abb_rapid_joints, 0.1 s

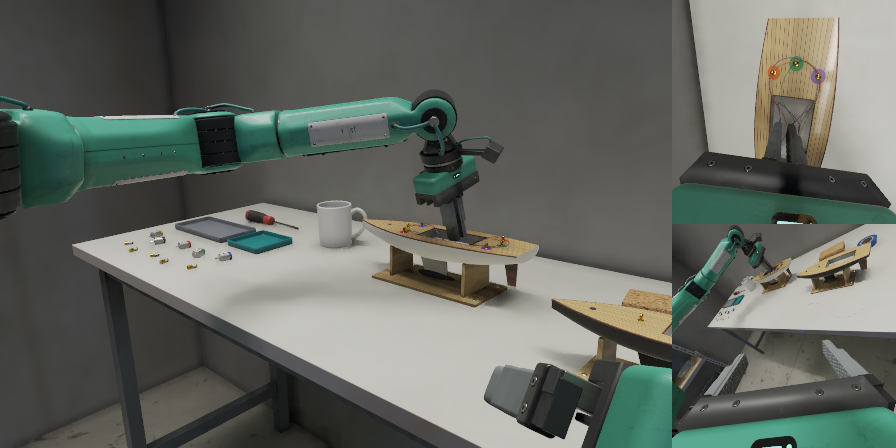R joints 44 21 -21 98 -88 87 -15, 608 -66 975, -2 90 -43, 89 -18 -42, 110. L joints 82 66 -76 76 -104 84 -41, 666 593 903, 21 13 -97, -75 -62 -24, 8. Torso joints 535. Camera 477 -300 1153, -2 97 -25, 100 1 -4
T_ROB_R: MoveAbsJ [44.5,21.2,-20.9,97.5,-87.6,87.1,-15.0], vmax, fine, tool0;
T_ROB_R: g_MoveTo 110.0;
T_ROB_L: MoveAbsJ [82.0,65.8,-76.3,76.0,-104.0,84.4,-41.0], vmax, fine, tool0;
T_ROB_L: g_MoveTo 7.7;
Set_torso [535.0];

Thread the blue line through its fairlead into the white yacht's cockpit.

T_ROB_L: MoveAbsJ [83.4,65.7,-75.7,76.0,-104.0,86.2,-41.3], vmax, fine, tool0;
T_ROB_L: g_MoveTo 8.9;
